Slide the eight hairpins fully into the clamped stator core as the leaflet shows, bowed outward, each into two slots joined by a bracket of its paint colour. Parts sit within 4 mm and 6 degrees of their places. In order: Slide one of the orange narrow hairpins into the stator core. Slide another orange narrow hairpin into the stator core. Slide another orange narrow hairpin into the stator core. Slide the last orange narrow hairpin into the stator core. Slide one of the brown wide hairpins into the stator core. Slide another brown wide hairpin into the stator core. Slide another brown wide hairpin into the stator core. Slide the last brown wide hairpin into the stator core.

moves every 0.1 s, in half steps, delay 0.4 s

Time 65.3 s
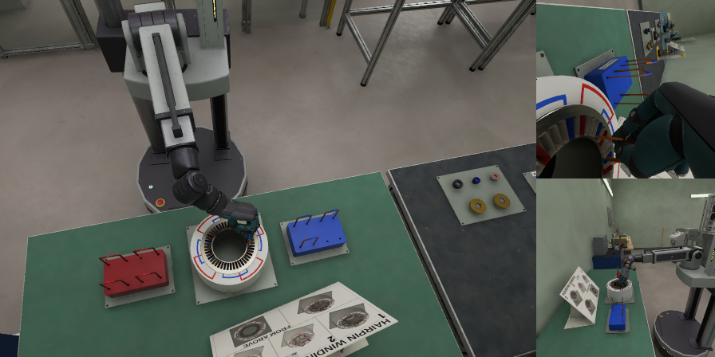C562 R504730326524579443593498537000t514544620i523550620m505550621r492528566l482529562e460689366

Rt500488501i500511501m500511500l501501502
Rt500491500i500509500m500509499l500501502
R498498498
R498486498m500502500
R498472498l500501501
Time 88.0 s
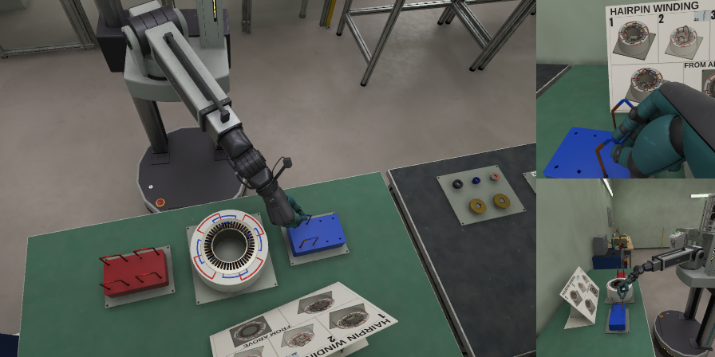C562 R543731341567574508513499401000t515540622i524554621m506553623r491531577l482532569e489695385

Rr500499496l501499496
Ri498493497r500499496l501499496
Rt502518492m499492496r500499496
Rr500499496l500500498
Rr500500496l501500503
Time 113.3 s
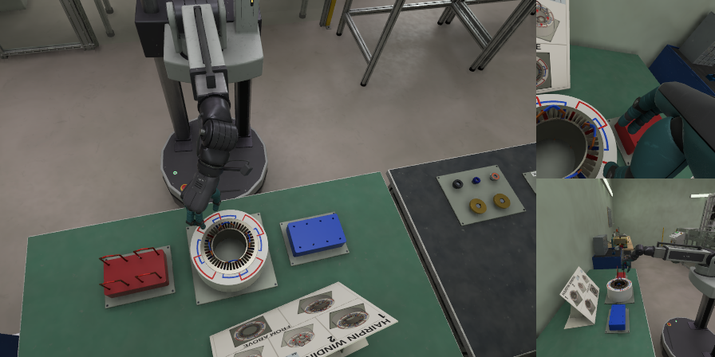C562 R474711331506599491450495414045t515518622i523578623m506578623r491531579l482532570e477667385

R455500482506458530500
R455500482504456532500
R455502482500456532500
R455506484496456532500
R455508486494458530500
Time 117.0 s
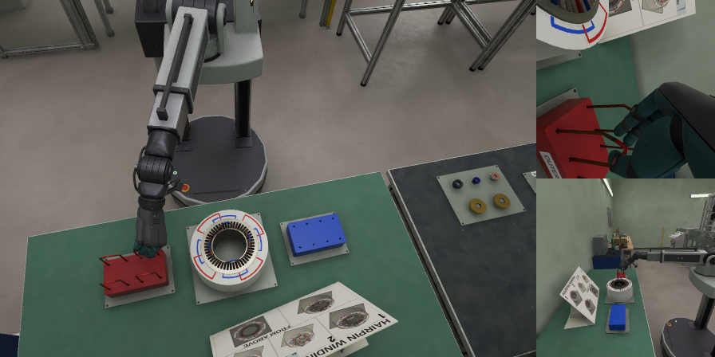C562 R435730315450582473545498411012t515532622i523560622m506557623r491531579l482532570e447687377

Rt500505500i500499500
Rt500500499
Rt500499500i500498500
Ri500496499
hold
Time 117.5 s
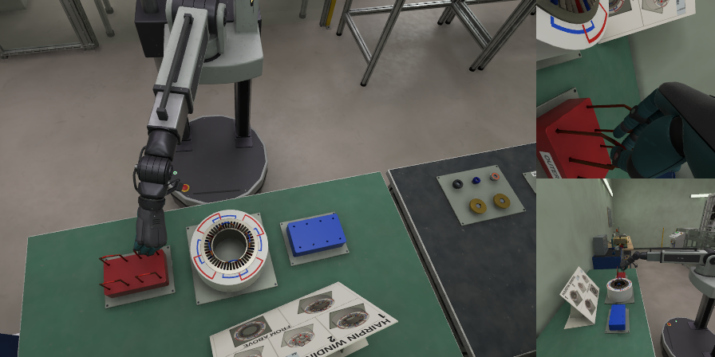C562 R435730315450582473545498411003t515538622i523559622m506552623r491531579l482532570e447687377

Ri500496499
hold
Rt500502499i500501500
Rt501509497i500499500m500496498r500499498l501500499
Rt502515494i499496498m499492496r500499496l501499496
Rt502518493i498493498m499490495l502499496
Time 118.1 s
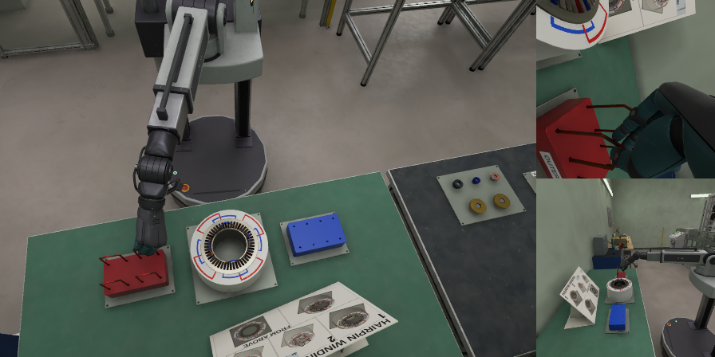C562 R435730315450582473545498411002t515536622i523554621m506552623r491531579l482532570e447687377

Rr500499496l502499496
Rm499490495r500499496l501499496
Rt501515493r500499496l501499496
R498498500m499490494r500499496l501499496
Rr500499496l501500497
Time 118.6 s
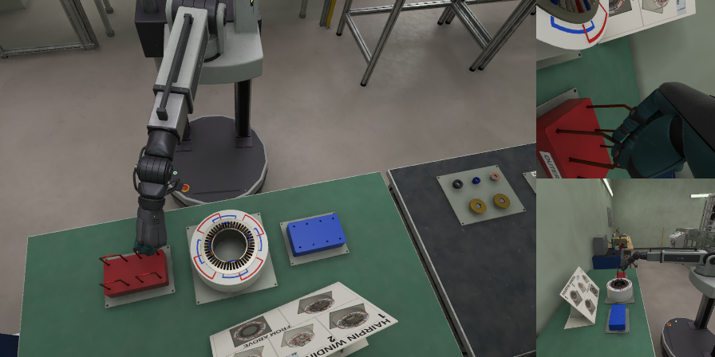C562 R435730315450582473545498411000t516540621i523554621m507551623r491530575l483531566e447687377

Rr500499496l500500498
Rr500499496l500500498
Rr500499496
Rm497492496l501500503
hold
hold
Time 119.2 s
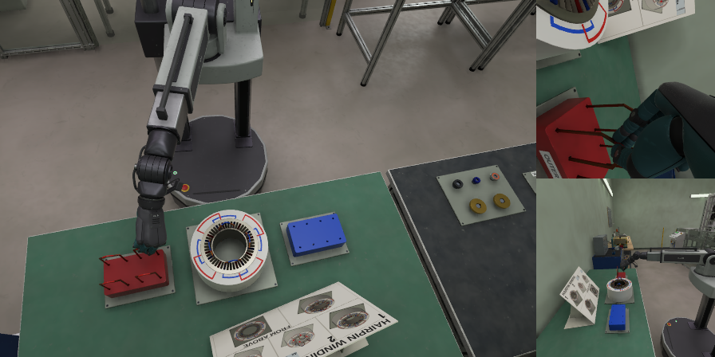C562 R434730315450582473545498411000t516539621i522553620m508551622r492528568l484530558e447687377

Rm499492496l501500503
hold
Rl501500503
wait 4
R500480498
R500456498
R500436500
R498422498
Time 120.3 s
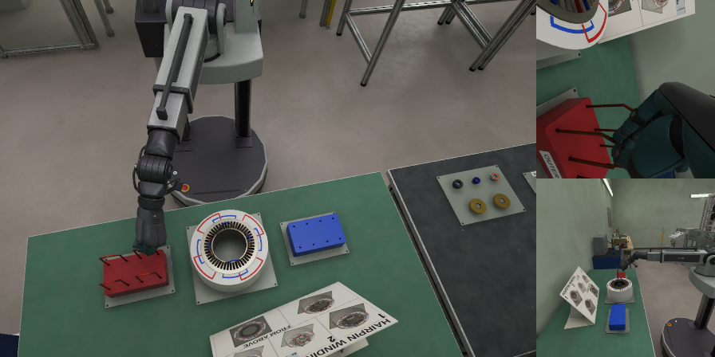C562 R434730315450582473545498411000t515539621i522553621m507551623r492528568l484529560e447687377

R498408498
R500400498500496500500
R504398498500490500500
R516402497500484500500
R546432495502482500500
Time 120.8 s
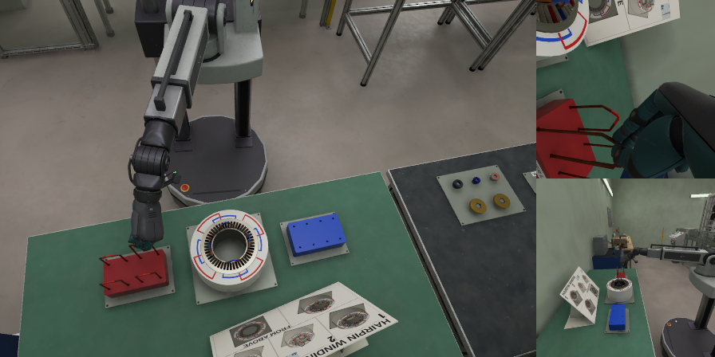C562 R434714315450582473545498411000t515539621i522553621m507551623r492528568l484529560e447672377

R579462490502482500500
R597484489500482500500
R601494489500480500500
R601500489500480500500
R601500489500482498500
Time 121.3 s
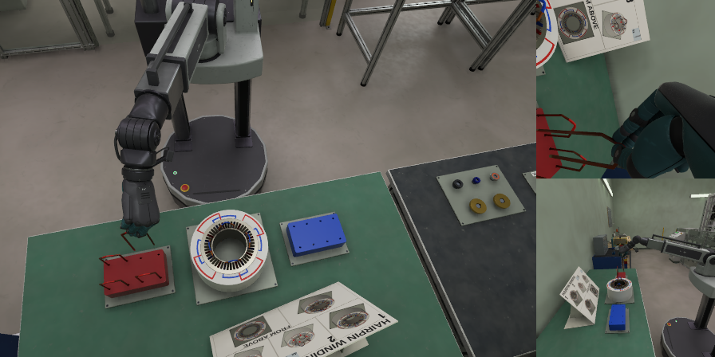C562 R442691315453582468556499417000t515539621i522553621m507551623r492528568l484529560e451654376

R603502490500482498500
R601502489500480498500
R601500489500480500500
R601500489500480500500
R593502491500482498500
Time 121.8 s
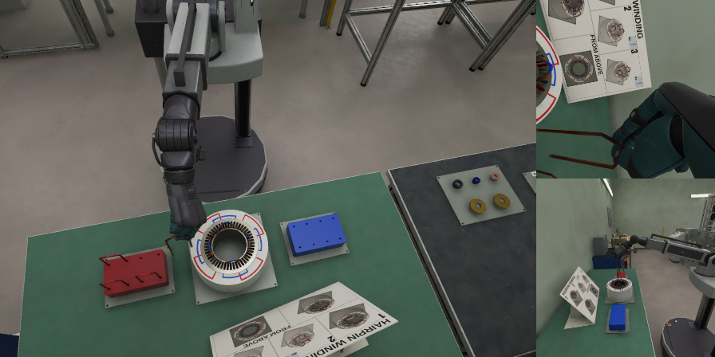C562 R470690312459582460569499428000t515539621i522553621m507551623r492528568l484529560e469653373

R583506490500484498500
R562520493500488498500
R542536494500490498500
R520540497
R508536498
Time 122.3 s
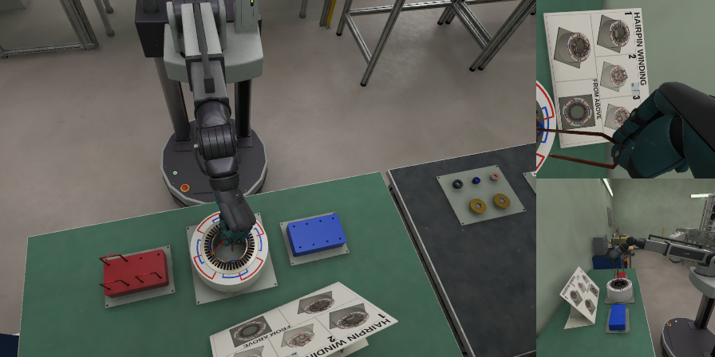C562 R497690309466582454581500441000t515539621i522553621m507551623r492528568l484529560e486654369

R502522500
hold
hold
hold
R498500498
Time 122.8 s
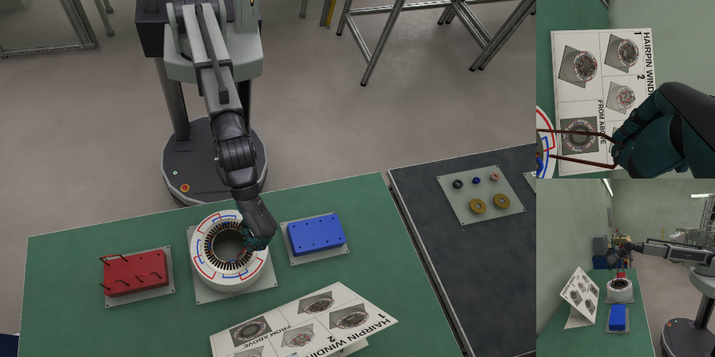C562 R505699308470582452584499445000t515539621i522553621m507551623r492528568l484529560e490661369

hold
hold
R496500498
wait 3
R496502506500498500500
R493506514502498498500
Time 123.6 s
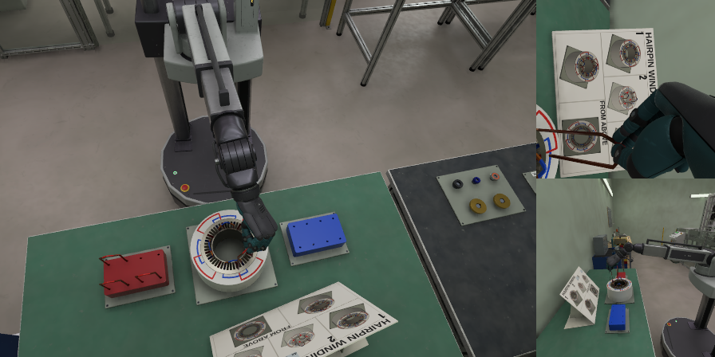C562 R505699308470582452584499445000t515539621i522553621m507551623r492528568l484529560e489661368

R493506516
R493506512
R496504506502500500500
hold
hold
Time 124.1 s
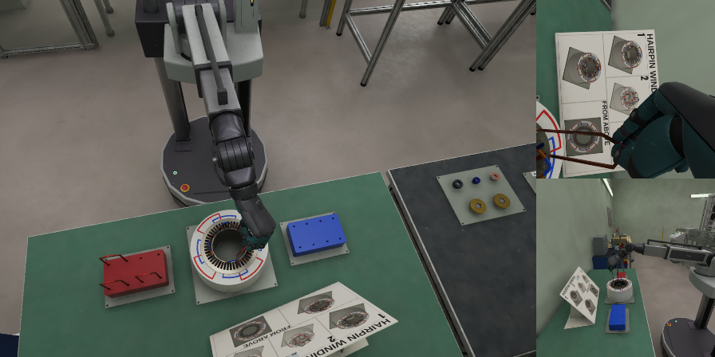C562 R504700311471583452584499446000t515539621i522553621m507551623r492528568l484529560e488662370

hold
R498502496
R498504494
R498506494
R498506494
R498506496
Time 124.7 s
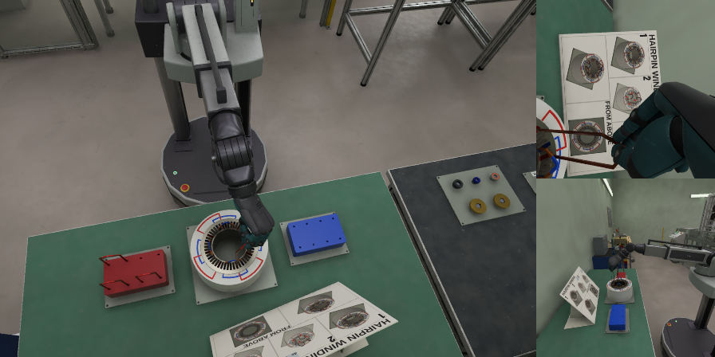C562 R504700311471583453584499446000t515539621i522553621m507551623r492528568l484529560e488662371

R498508498
R498508500
R498506500
R498504498
hold
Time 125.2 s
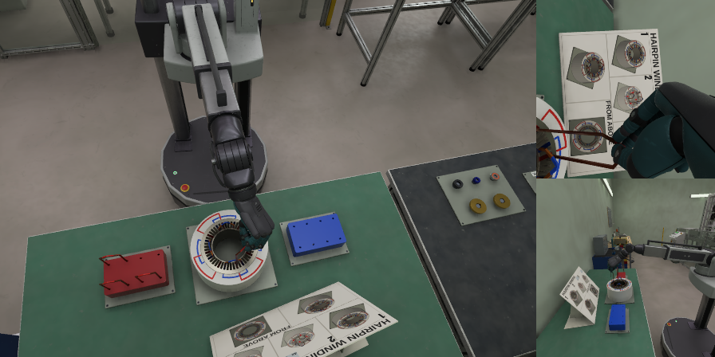C562 R504702310471583453584499446000t515539621i522553621m507551623r492528568l484529560e488663370

hold
hold
R498516500
R498536500
R498554500
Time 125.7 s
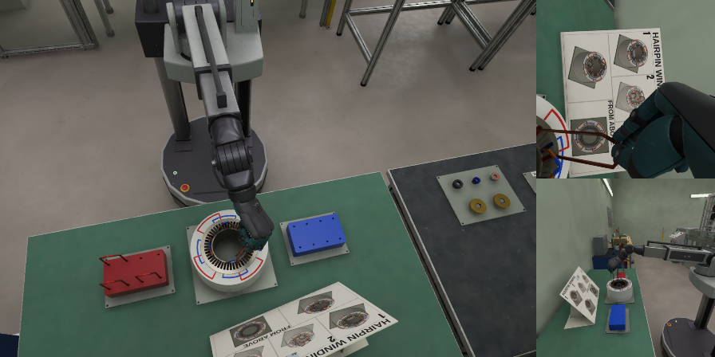C562 R504703310471583453584499446000t515539621i522553621m507551623r492528568l484529560e488664370

R498562500
R498564500
R498560500
R498554500
R498546500
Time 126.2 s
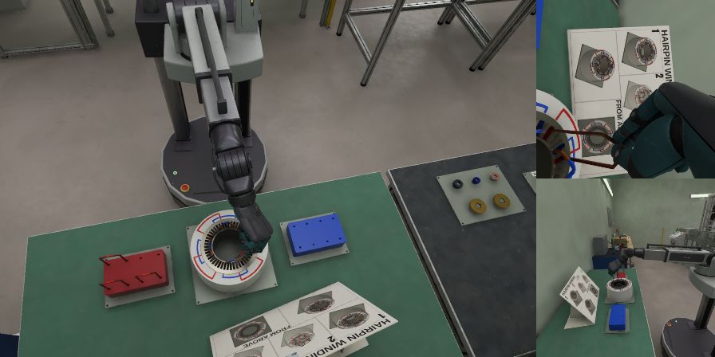C562 R504714310471583453584499446000t515539621i522553621m507551623r492528568l484529560e488673370

R498534500
R498524500
R498512498
hold
hold
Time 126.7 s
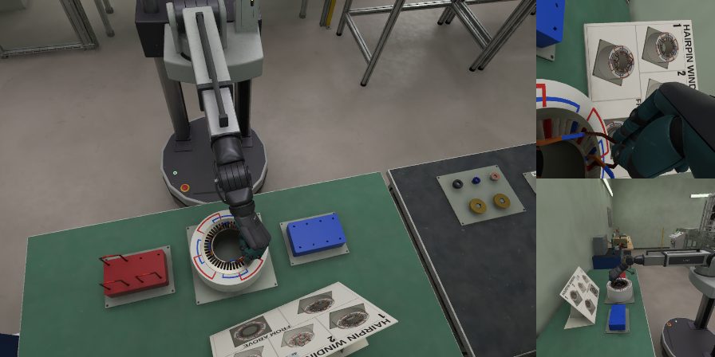C562 R504727311471583453584499446000t515539621i522553621m507551623r492528568l484529560e488684371

hold
R498502500t501508497i500497499m499496498r500500499l500500502
Rt500499500i500499500m500499500r500500501l500501500
R498502498i500501500m500501500r500500499l501500500
Rr500500499l501500500
Rt500500499i500501500m500501499
R498494500t500499500i500501501m500501500
